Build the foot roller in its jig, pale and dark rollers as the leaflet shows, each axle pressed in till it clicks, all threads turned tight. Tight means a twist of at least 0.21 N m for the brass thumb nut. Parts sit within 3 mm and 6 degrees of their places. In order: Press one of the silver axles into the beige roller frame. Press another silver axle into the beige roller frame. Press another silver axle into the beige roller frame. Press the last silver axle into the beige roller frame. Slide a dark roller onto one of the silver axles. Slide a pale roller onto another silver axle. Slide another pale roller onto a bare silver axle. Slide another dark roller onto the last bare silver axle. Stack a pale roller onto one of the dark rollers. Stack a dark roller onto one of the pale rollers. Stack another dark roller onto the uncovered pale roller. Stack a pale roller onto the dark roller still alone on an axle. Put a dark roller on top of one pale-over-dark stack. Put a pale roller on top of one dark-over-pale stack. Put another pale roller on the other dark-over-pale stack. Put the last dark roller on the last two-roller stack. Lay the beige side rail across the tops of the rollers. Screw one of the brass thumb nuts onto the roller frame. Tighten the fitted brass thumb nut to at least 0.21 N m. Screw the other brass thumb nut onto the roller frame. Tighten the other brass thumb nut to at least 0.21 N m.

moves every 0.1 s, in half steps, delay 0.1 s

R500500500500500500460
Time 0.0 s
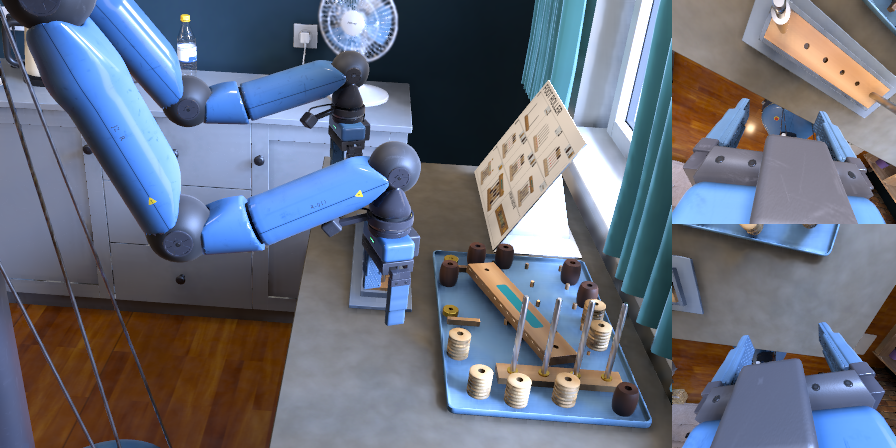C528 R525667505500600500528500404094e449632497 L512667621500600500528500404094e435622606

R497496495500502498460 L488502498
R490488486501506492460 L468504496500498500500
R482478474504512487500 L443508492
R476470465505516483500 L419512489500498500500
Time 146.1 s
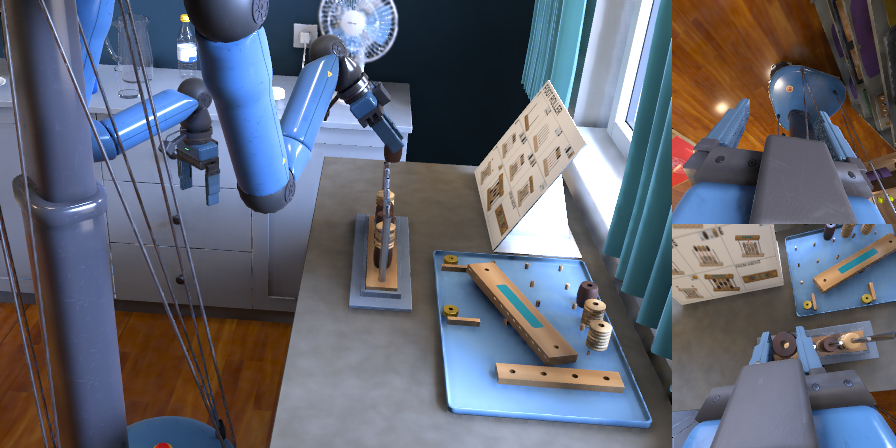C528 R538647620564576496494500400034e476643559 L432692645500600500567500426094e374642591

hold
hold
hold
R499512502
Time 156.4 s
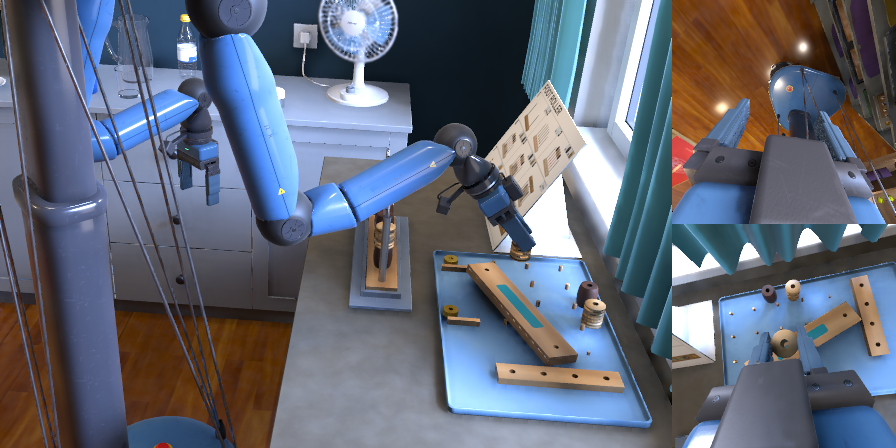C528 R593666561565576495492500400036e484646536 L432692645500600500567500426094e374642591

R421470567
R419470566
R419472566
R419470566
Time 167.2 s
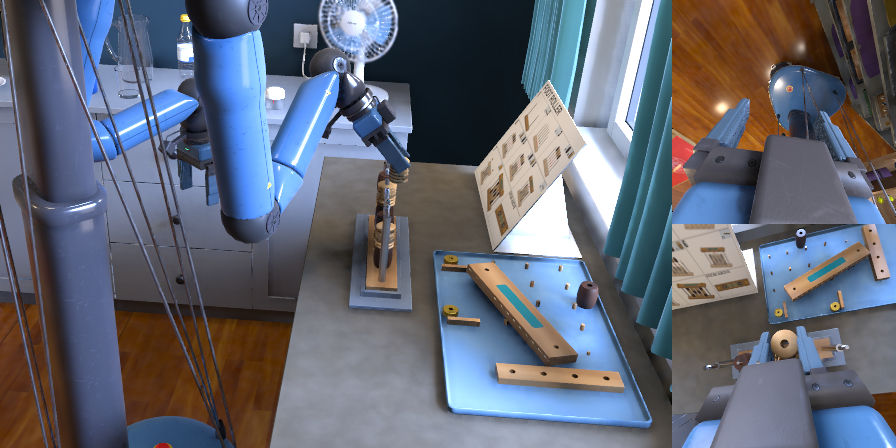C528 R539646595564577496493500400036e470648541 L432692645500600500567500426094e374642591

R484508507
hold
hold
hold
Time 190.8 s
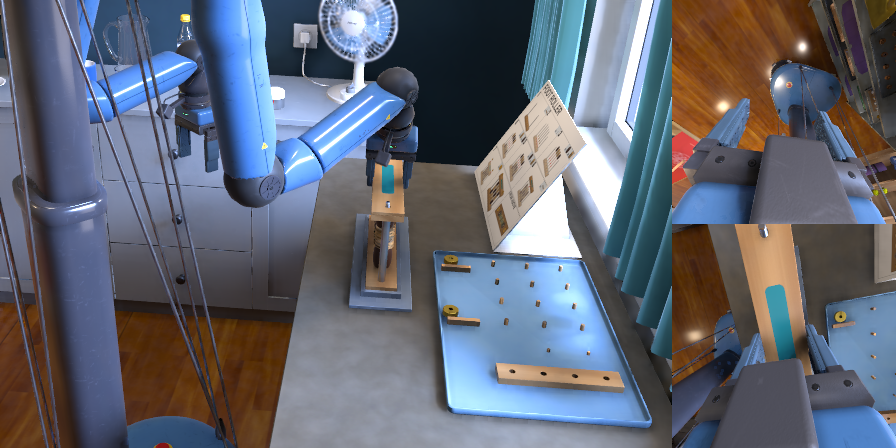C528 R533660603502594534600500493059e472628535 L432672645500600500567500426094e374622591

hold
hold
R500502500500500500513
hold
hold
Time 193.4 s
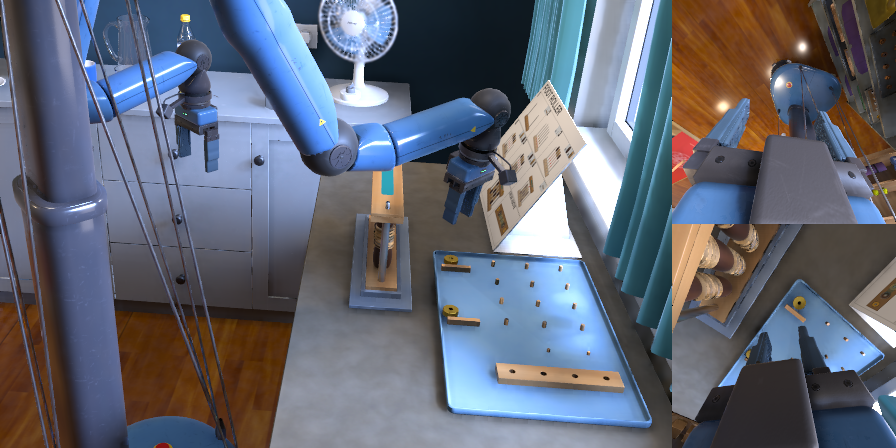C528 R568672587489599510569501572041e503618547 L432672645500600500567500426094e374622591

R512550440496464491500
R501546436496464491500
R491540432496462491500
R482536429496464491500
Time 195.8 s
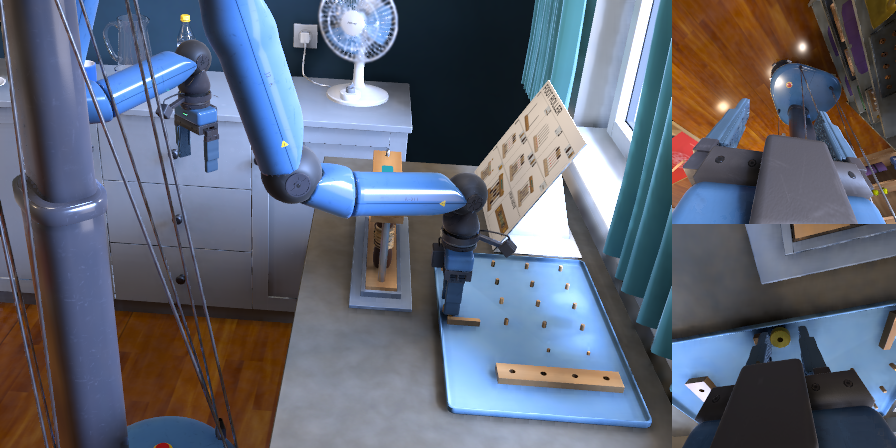C528 R563701556500600500507500600041e488626535 L432672645500600500567500426094e374622591

hold
R501508498501500498460
R501514498
R500510500
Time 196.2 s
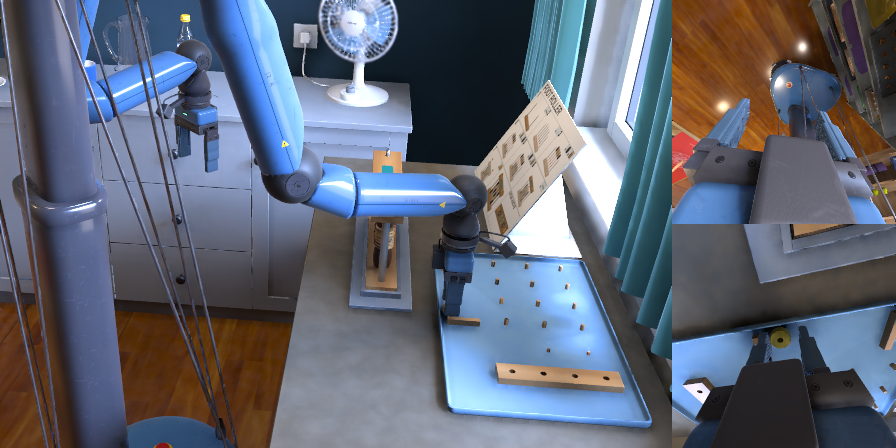C528 R563702556500600501507499600041e488626535 L432672645500600500567500426094e374622591

R500502500
hold
hold
R500500500
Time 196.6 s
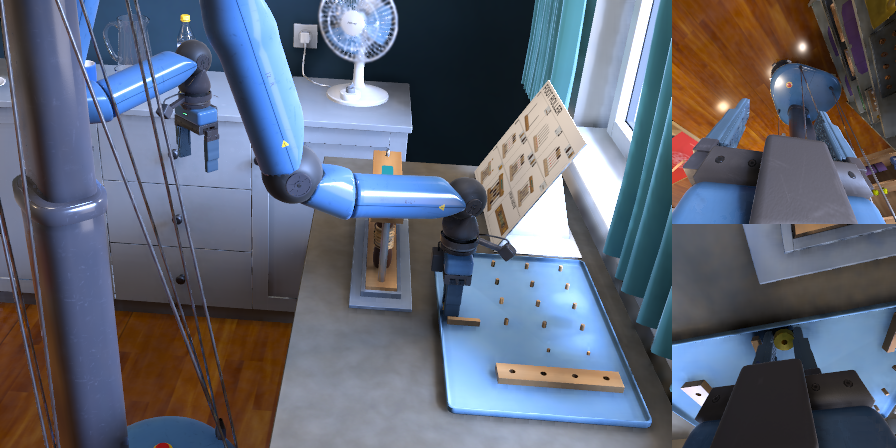C528 R563703556500600501507499600027e488626535 L432672645500600500567500426094e374622591

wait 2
R500480500
R498456503
R492436521500496500500
R485426545498490499500
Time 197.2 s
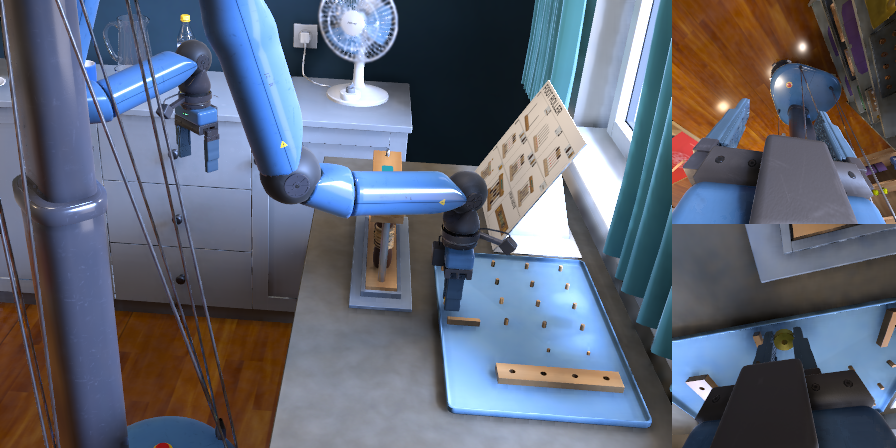C528 R563697557501600501507499600027e486626535 L432672645500600500567500426094e374622591

R479428564498486499500
R475434578501484498500
R475436585501482498500
R475438585501480498500
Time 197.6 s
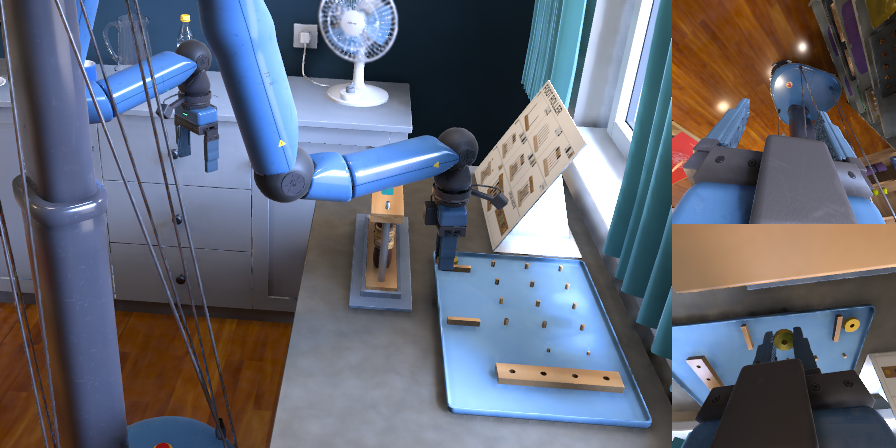C528 R559683569502600500498500600027e484626537 L432672645500600500567500426094e374622591

R478438585501478498500
R480438586501476498500
R481436587502474497500
R481438587502472497500
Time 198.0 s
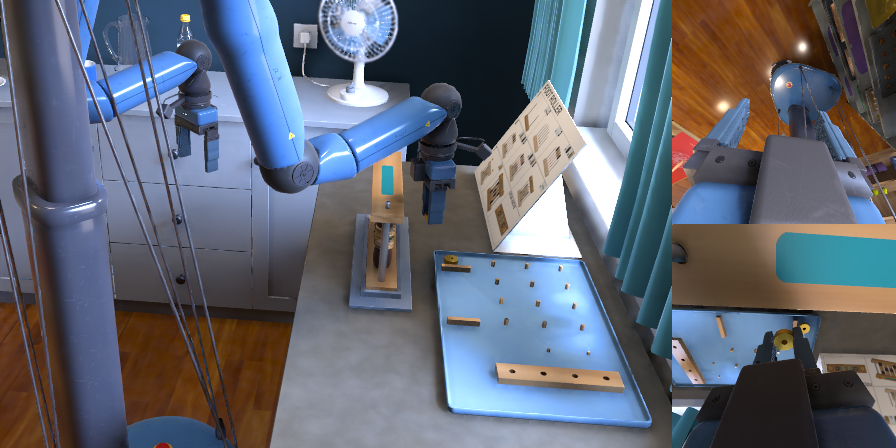C528 R554669588504600501481500598027e487625544 L432672645500600500567500426094e374622591

R480442588501468498500
R475446590500464500500
R463458587499464502500
R449470586498464503500
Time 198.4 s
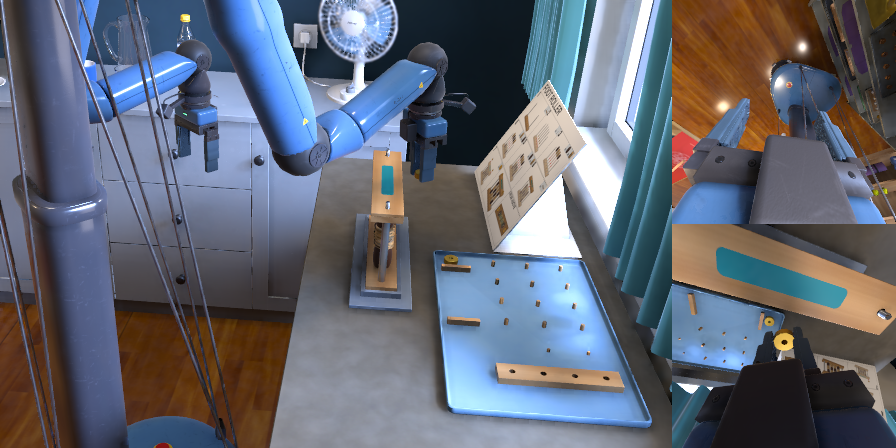C528 R550656608505600502458500591027e491621554 L432672645500600500567500426094e374622591

R439482580498466503500
R437490572499470506500
R446498552497478505500
R463502531498486503500
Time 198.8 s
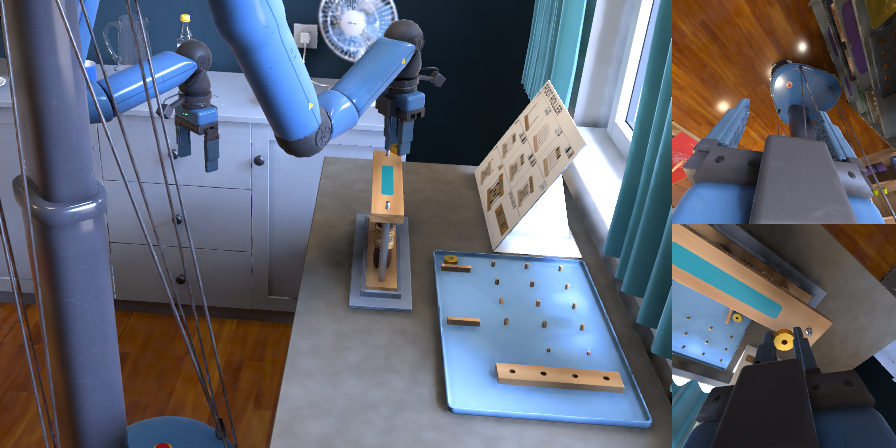C528 R537652626502600501436500577027e491617564 L432672645500600500567500426094e374622591

R482502515
R495500504
hold
hold
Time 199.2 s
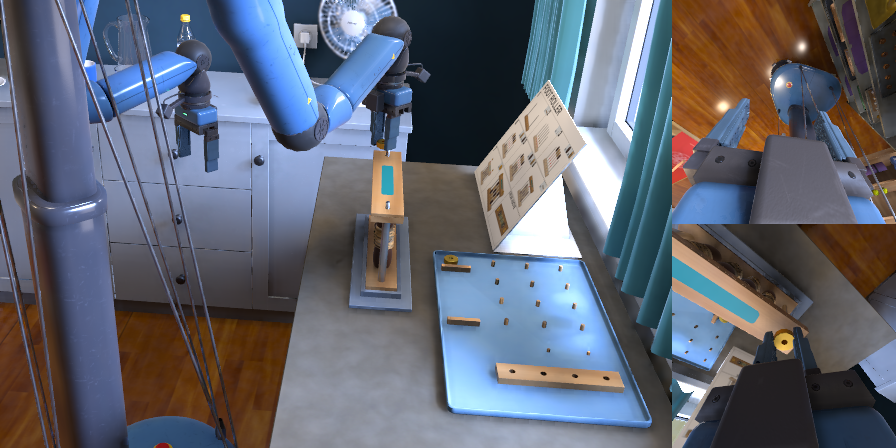C528 R532652631500600500431500573027e490616567 L432672645500600500567500426094e374622591

R509500508
R518502517
R514504515
R509504508
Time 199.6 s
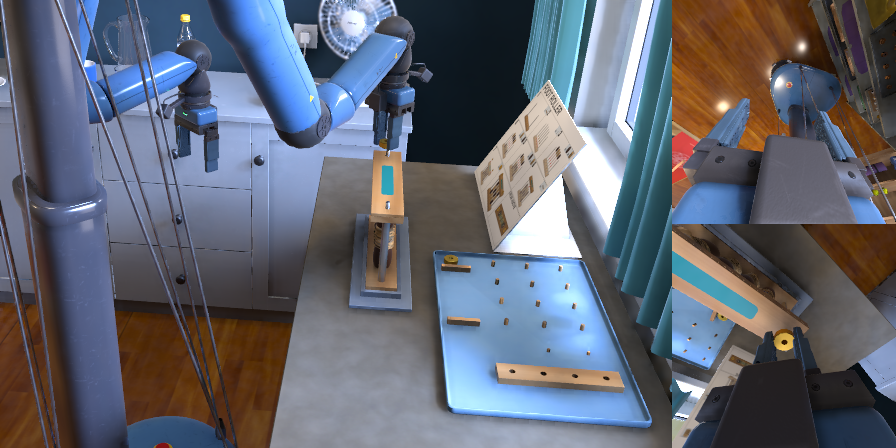C528 R534652632500600500431500573027e491615569 L432672645500600500567500426094e374622591

R503504502
R500506500
R498508499
R498506499
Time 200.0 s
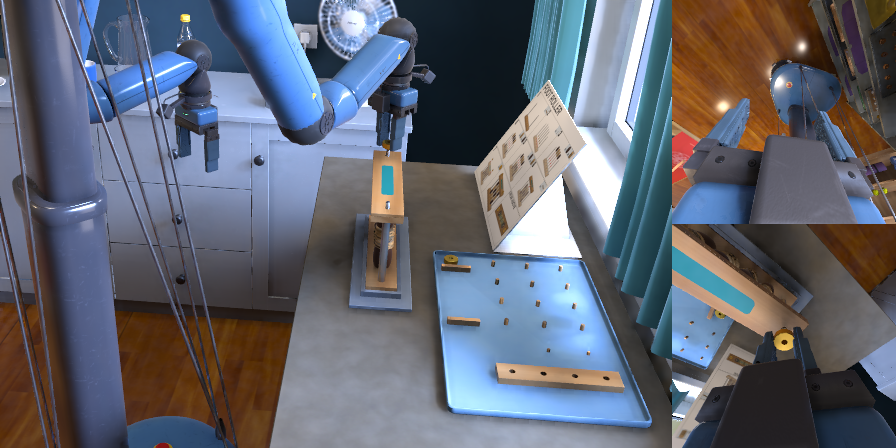C528 R536654634500600500431500573027e492615569 L432672645500600500567500426094e374622591

R500506500
R500508500
R500508500
R500506500
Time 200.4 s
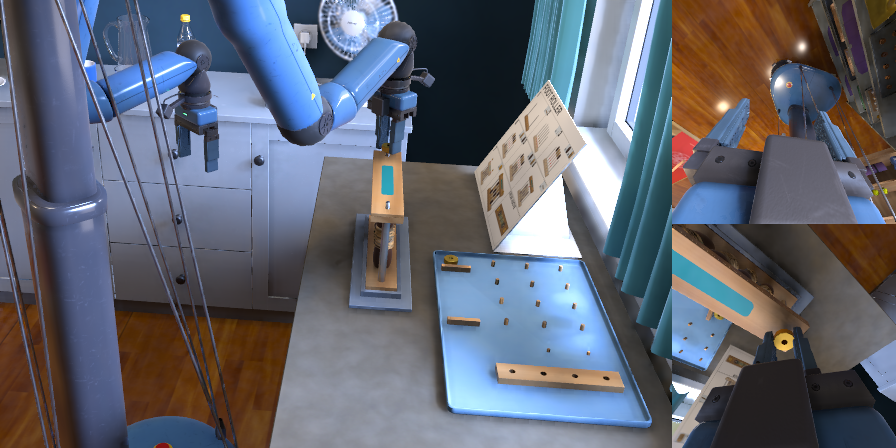C528 R535655634500600500431500573027e491615569 L432672645500600500567500426094e374622591

hold
hold
hold
R500504500500542500504
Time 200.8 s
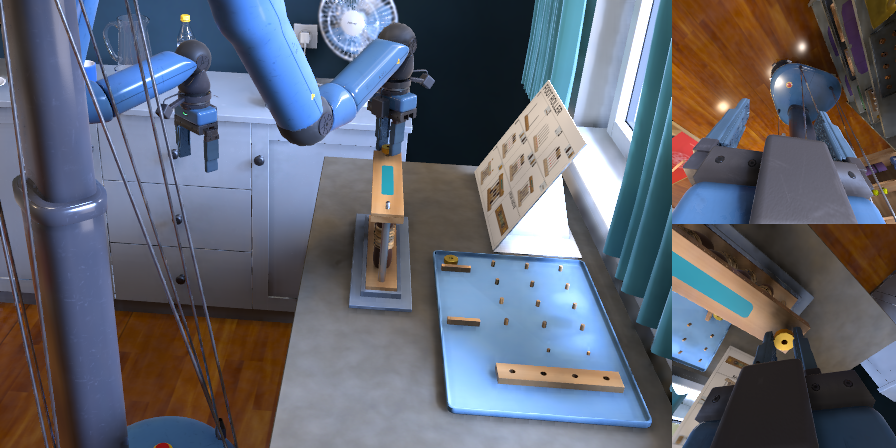C528 R535656634500600500431500573027e492615569 L432672645500600500567500426094e374622591

R500504500500586500500
R500504500500602500500
R500504500500604500500
R500504500500604500500
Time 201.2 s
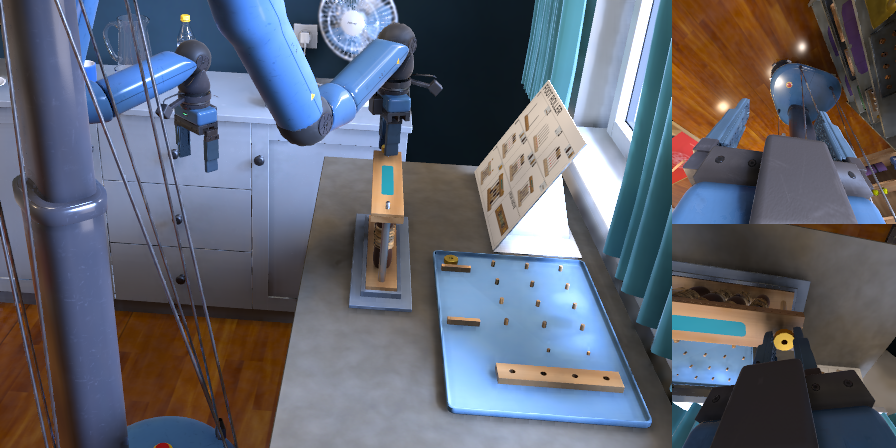C528 R535656634500600500485500599027e491615569 L432672645500600500567500426094e374622591

R501504498500604500500
R501504498500604500500
R501504498500604500500
R500504500500604500500
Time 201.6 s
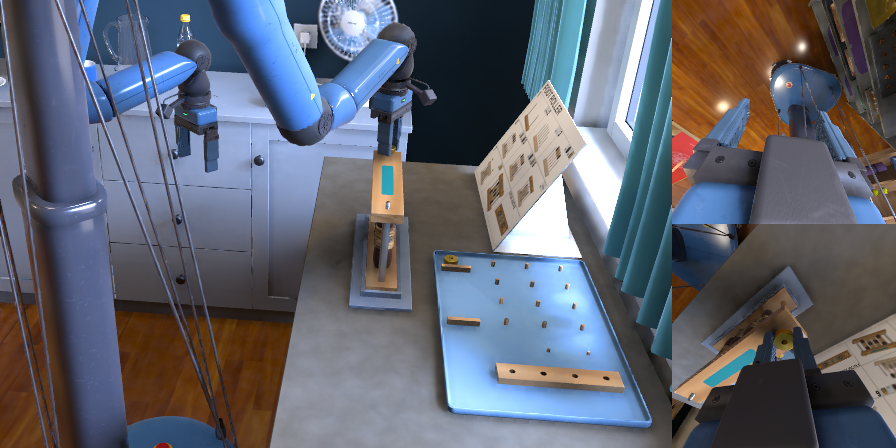C528 R535656634500600500559500581027e491615569 L432672645500600500567500426094e374622591

R500504500502604501500
R501504498502604501500
R501504498500604500500
R501504498500604500500
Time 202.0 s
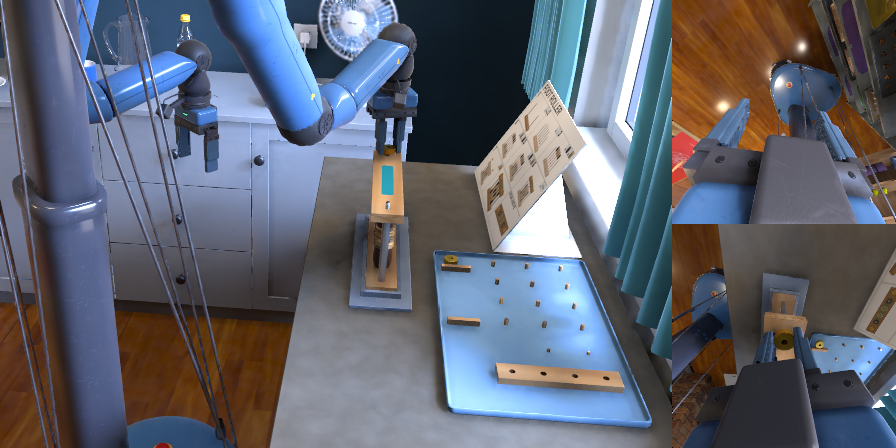C528 R535656634500600500599500515027e491615569 L432672645500600500567500426094e374622591

R501504498502604501500
R499504497502604501500
R498504499500604500500
R498504499499604502500
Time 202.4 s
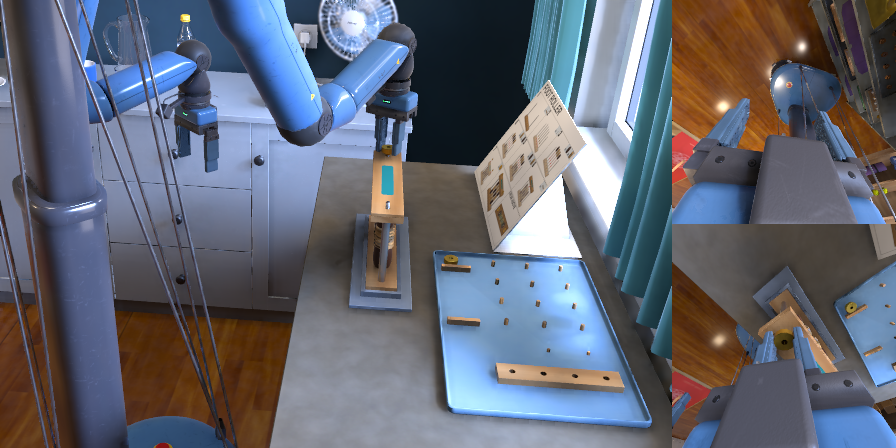C528 R535656634501600500581500441027e491615569 L432672645500600500567500426094e374622591

R498504499501604503500
R499504497500602500500
R498504499500604500500
R498504499502604501500
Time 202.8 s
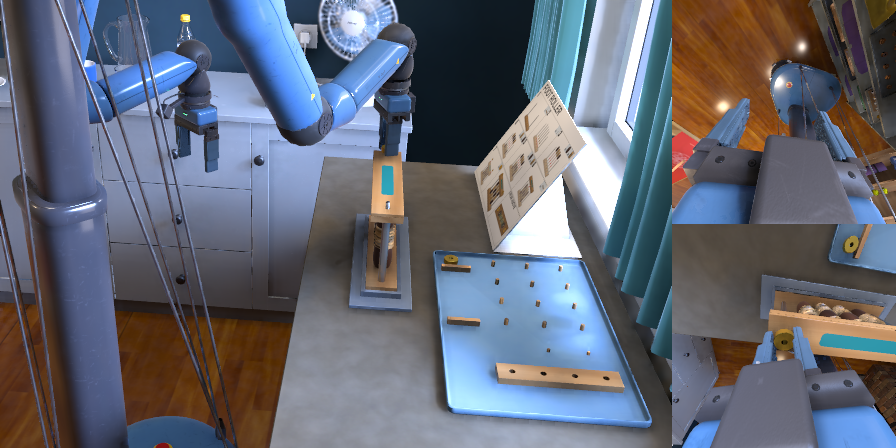C528 R535656634501600500516500401027e491615569 L432672645500600500567500426094e374622591

R498504499502604501500
R500504500502604501500
R500504500502604501500
R500504500502604501500
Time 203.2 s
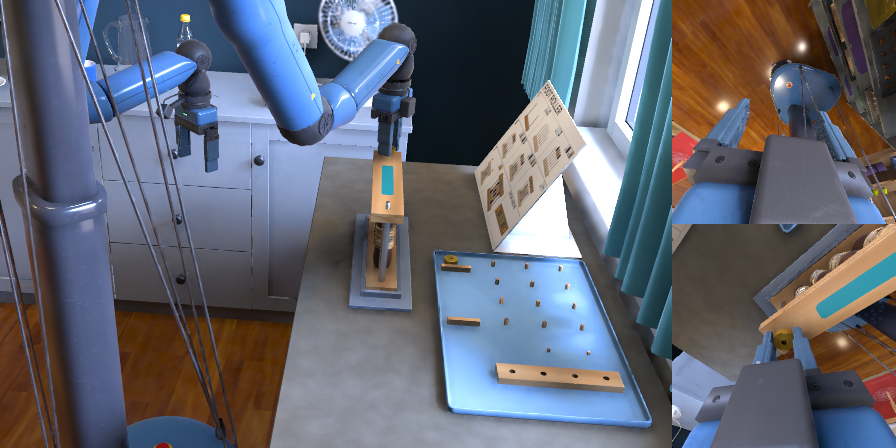C528 R535656634500600500441500419027e491615569 L432672645500600500567500426094e374622591

R500504500502604501500
R500504500502604501500
R500504500502602501500
R500504500500602500500
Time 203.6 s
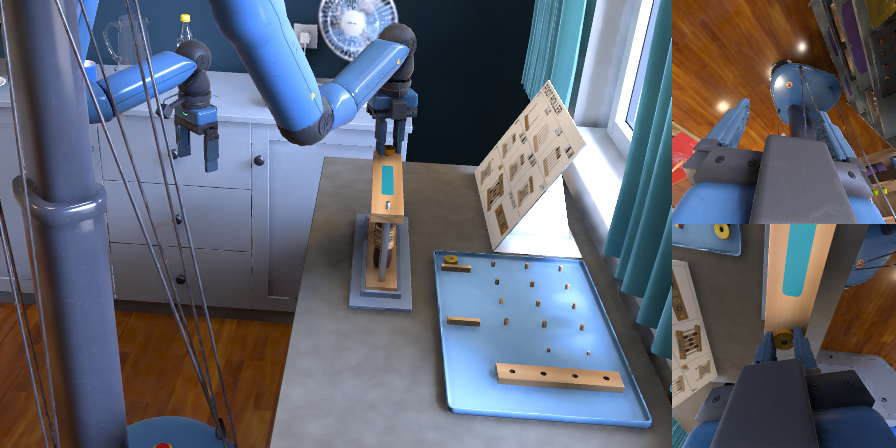C528 R535656633500600500401500484027e492615569 L432672645500600500567500426094e374622591

R500504500500596500510
R500504500500562500500
R500504500500514500500
R500504500500458500500
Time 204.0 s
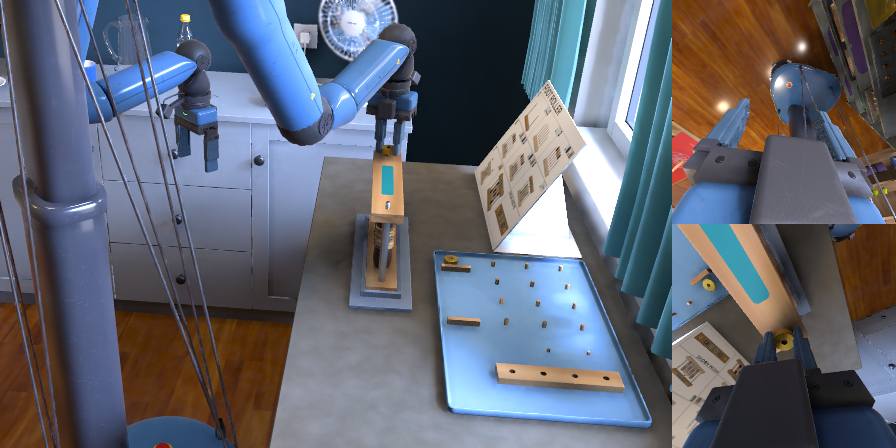C528 R535656633500600500407500538027e492615569 L432672645500600500567500426094e374622591

R500504500500412500500
R500500500500394500500
R500498500500392500500
R498498499500390500500
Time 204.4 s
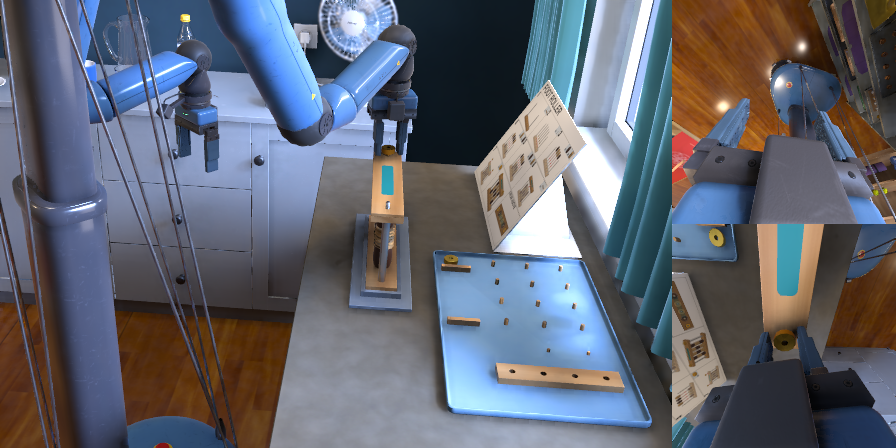C528 R536657634500600500403500474037e491615569 L432672645500600500567500426094e374622591

R498500499500390500500
R500500500500390500500
R500500500500390500500
R500500500500392500500
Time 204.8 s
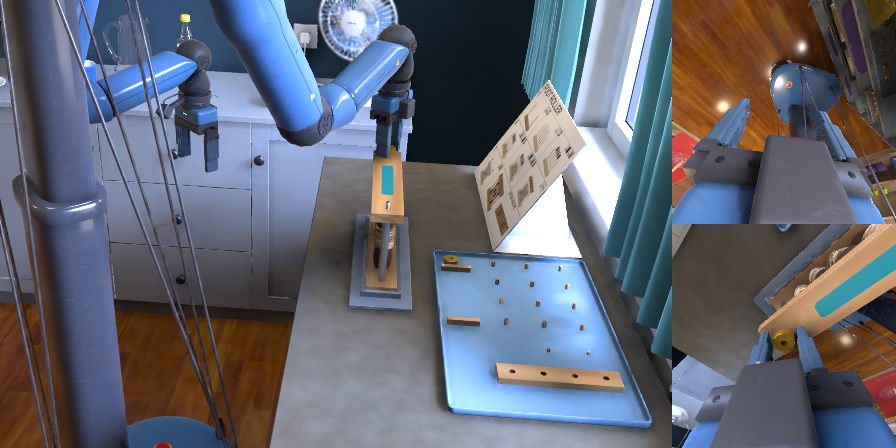C528 R535657634500600500455500411037e491615569 L432672645500600500567500426094e374622591

R500500500500392500500
R500500500500390500500
R500498500500390500500
R500498500500390500500
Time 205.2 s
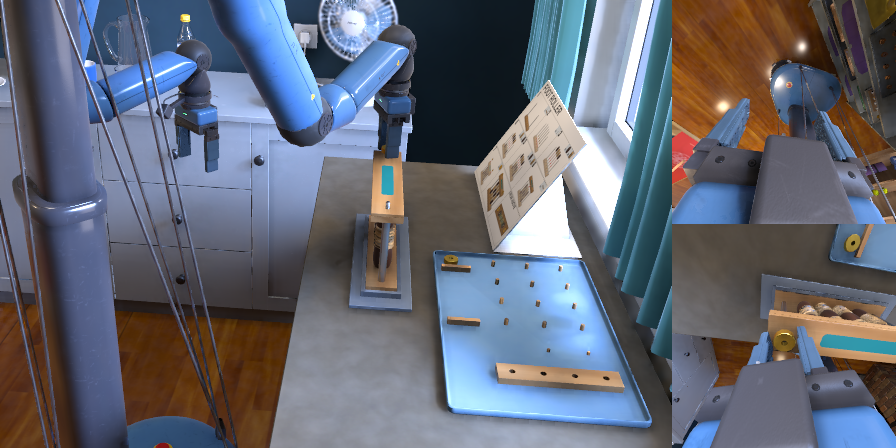C528 R535657634500600500545500411037e491615569 L432672645500600500567500426094e374622591

R501500498500390500500
R501500498500390500500
R500500500500392500500
R500500500500392500500
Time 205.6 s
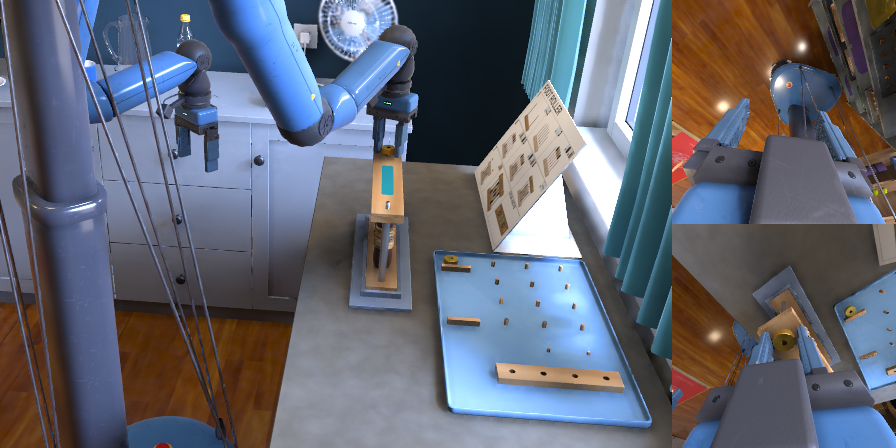C528 R535657633500600500593500464037e491615569 L432672645500600500567500426094e374622591

R500500500500390500500
R500500500501390498500
R500498500501390498500
R498500499498390499500
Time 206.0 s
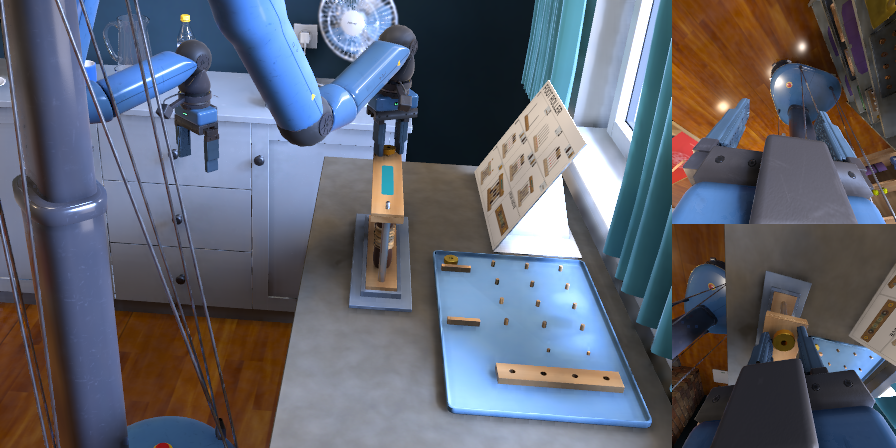C528 R536657633500600501589500545037e492615569 L432672645500600500567500426094e374622591

R500500500498392499500
R500500500500392500500
R500498500500390500500
R498498499500390500500
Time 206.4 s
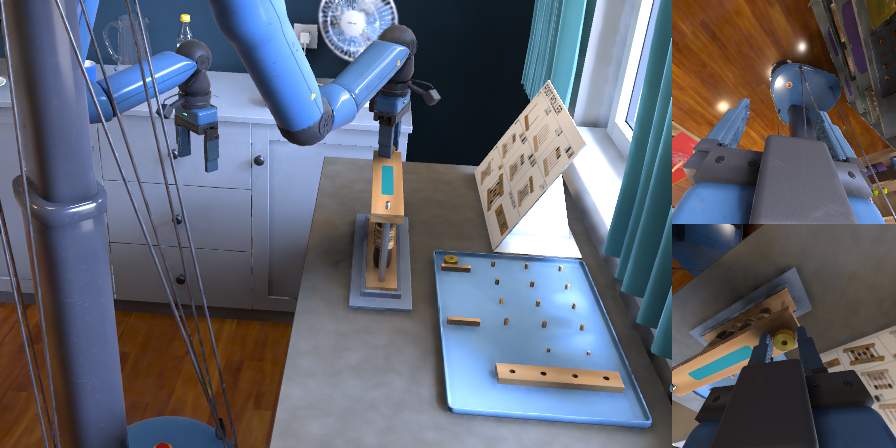C528 R536657634500600500527500596037e492615569 L432672645500600500567500426094e374622591

R498500499500398500484
R500500500500438500500
R500500500500480500500
hold
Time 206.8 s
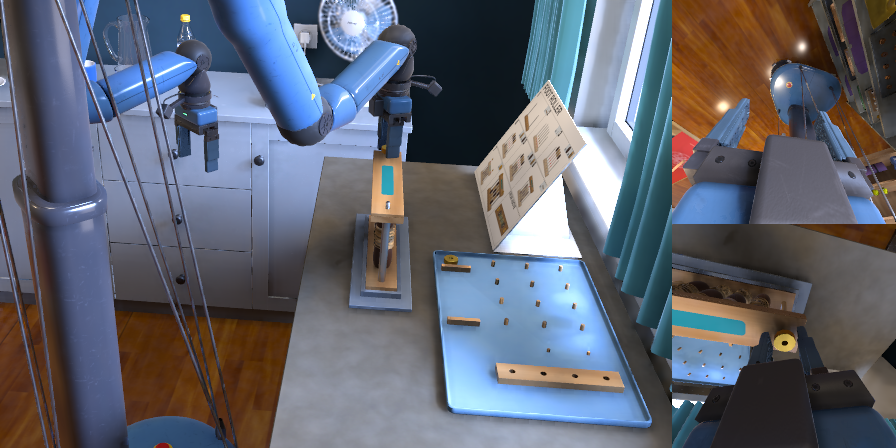C528 R535657633500600500469500595037e491615569 L432672645500600500567500426094e374622591

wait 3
R500500500500500500493
R500500500500500500504
hold
hold
R500500500500546500500
